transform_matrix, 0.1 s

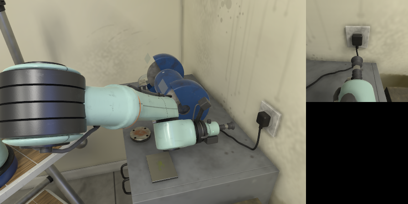R 806 417 132, 67 74 -8, 74 -63 24, 40. Camera 911 -131 542, -49 70 -52, 83 55 -6
matrix: -0.124 0.736 0.665 0.806 0.218 -0.634 0.742 0.417 0.968 0.237 -0.082 0.132; gripper: 0.040

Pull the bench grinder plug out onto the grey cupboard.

matrix: -0.146 0.708 0.691 0.823 0.172 -0.669 0.723 0.442 0.974 0.224 -0.024 0.129
